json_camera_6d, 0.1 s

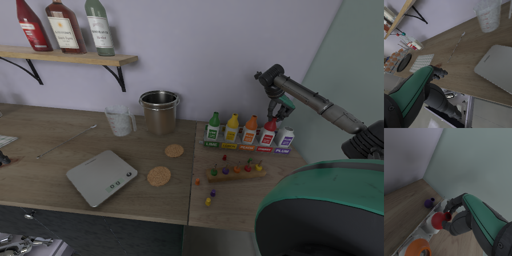R 376 -43 627, -4 81 58, 99 -6 14, 17, tips 14 32 124, 24 64 125, 6 64 125, -10 43 56, -22 42 51. L -492 120 339, -6 83 55, 58 48 -66, 96, tips 15 12 123, 21 -106 124, 4 -106 125, -13 -107 122, -28 -104 102. Base. Head -36 29. Camera 473, 6 -83 -56
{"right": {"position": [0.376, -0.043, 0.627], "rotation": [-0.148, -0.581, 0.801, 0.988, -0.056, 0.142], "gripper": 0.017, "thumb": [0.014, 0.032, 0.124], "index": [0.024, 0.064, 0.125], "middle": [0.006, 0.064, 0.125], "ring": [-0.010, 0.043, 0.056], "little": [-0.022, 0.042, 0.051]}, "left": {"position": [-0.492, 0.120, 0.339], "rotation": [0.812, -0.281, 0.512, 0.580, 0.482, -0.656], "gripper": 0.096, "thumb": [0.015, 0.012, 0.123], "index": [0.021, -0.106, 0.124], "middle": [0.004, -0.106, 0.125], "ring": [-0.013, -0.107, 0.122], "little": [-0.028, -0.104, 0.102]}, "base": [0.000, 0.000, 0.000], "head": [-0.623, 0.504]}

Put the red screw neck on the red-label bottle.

{"right": {"position": [0.377, -0.042, 0.628], "rotation": [-0.132, -0.573, 0.809, 0.991, -0.045, 0.129], "gripper": 0.018, "thumb": [0.014, 0.031, 0.124], "index": [0.024, 0.065, 0.125], "middle": [0.006, 0.065, 0.124], "ring": [-0.011, 0.042, 0.056], "little": [-0.021, 0.041, 0.051]}, "left": {"position": [-0.492, 0.120, 0.340], "rotation": [0.812, -0.281, 0.512, 0.580, 0.482, -0.656], "gripper": 0.096, "thumb": [0.015, 0.012, 0.123], "index": [0.021, -0.106, 0.124], "middle": [0.004, -0.106, 0.125], "ring": [-0.013, -0.107, 0.122], "little": [-0.028, -0.104, 0.102]}, "base": [0.000, 0.000, 0.001], "head": [-0.622, 0.504]}
